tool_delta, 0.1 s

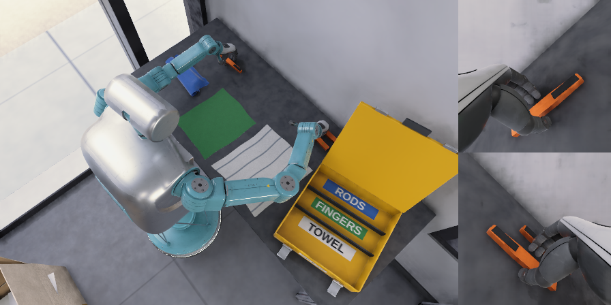R 342 1318 630, 3 100 -3, 79 0 61, 35, tips 15 22 124, 21 72 125, 4 72 125. L -55 1318 1069, 1 100 2, -73 2 -68, 38, tips 15 -21 124, 21 -73 126, 4 -73 126. Base. Camera 1339, -4 92 39, 100 4 0

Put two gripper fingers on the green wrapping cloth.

R499501501500500500499t500500500i500500500m500500500 L500500501t500500500i500500500m500500500 B500500500
